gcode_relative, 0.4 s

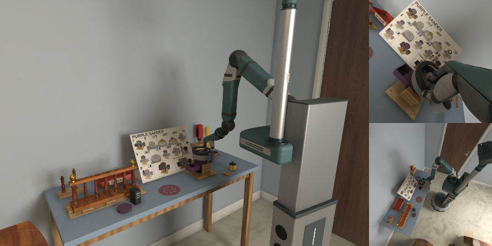R 480 140 163, 9 2 -100, 95 29 9, 9, tips 17 33 124, 22 57 125, 5 58 125. Base. Camera -699 892 684, 87 -43 -23, -45 -90 0

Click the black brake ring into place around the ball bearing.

G91 G1 X4.3 Y0.8 Z-5.7 A-0.3 B0.9 C0.0 S0.0
